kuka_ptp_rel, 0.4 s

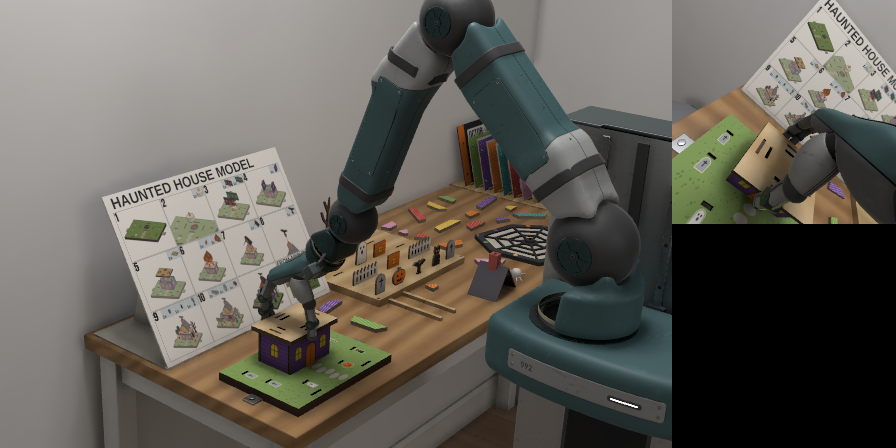R joints 91 36 124 -16 0, 70 -498 883, 0 1 -100, -1 -100 -1, 82, tips 15 -2 124, 21 95 125, 4 96 126. Torso joints 674. Base. Camera 1206 490 1620, -74 -58 -35, -63 78 3

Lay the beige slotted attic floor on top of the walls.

PTP_REL {A1 0.00, A2 -0.05, A3 0.05, A4 -0.02, A5 0.00}
GRIP(96.0)
SET_thumb({thumb_x -0.6, thumb_y -14.7, thumb_z -1.7})
SET_index({index_x 0.1, index_y 14.4, index_z -1.7})
SET_middle({middle_x 0.0, middle_y 11.0, middle_z -1.1})
